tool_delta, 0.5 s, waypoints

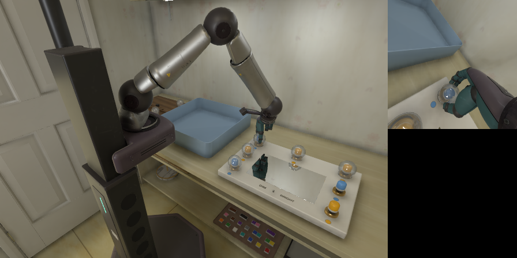R 282 533 832, 0 100 0, 21 0 98, 47, tips 15 14 124, 23 77 125, 6 76 125, -10 43 56, -22 42 51. Base. Camera 606, -3 49 87, 100 5 0

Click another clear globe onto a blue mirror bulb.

R500500490500500500512t500492500i500508500m500508500r500499500l501500500 B500500500
